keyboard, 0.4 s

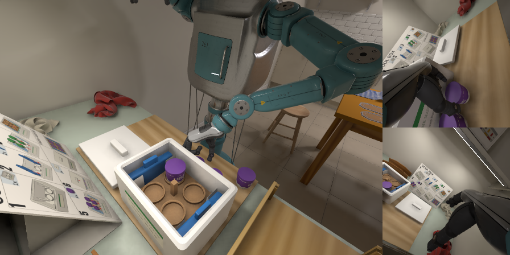R -125 6 682, 0 100 0, -75 0 -66, 96, tips 15 -12 123, 21 106 124, 4 106 125. L 53 421 413, 0 99 -14, 100 0 3, 45, tips 15 -5 124, 15 -87 125, 7 -44 74. Camera 501, 4 59 81, 100 -8 0

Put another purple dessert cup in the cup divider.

L> f20 s1 x7 thumb 0 -5 0 index 0 4 0
